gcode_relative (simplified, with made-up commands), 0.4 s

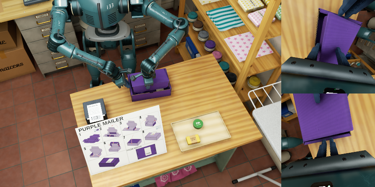R 443 130 962, -5 43 -90, 99 13 0, 12. L 461 240 999, -19 -3 -98, -97 -12 19, 52. Base. Camera 1459 197 2442, -54 0 -84, 5 100 -3

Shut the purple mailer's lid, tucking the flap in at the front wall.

T1 G91 G1 X0.0 Y0.0 Z0.0 A0.0 B0.0 C0.0 S12.0
T2 G91 G1 X0.5 Y0.8 Z-0.7 A0.1 B-0.3 C0.1 S56.2
